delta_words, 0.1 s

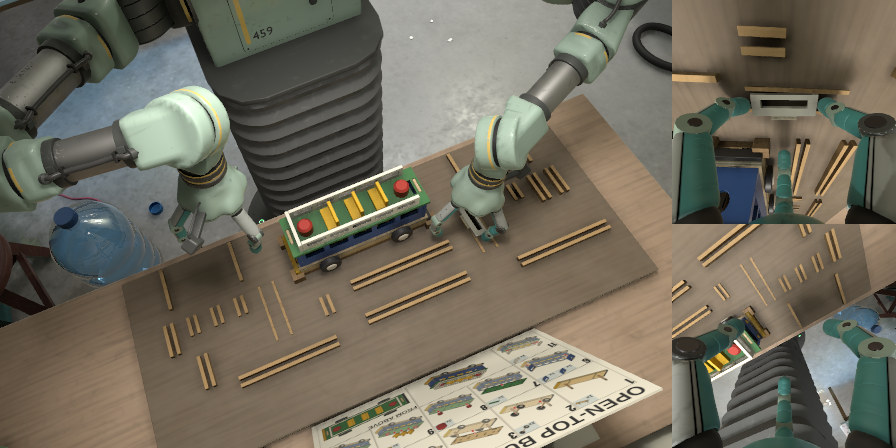R -231 685 343, -9 100 -3, -79 -5 61, 98, tips 0 -57 146, 49 28 147, -49 29 147. L 158 880 429, -13 99 -5, 81 7 -58, 85, tips 0 51 146, 44 -25 146, -44 -25 146. Base. Camera 914, -8 89 44, 100 9 0

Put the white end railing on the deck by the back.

R tipaway 0 open 1t500499500i500500500m500500500 L right 0 tipaway 0 close 5t500496500i496502500m504502500 B500500500
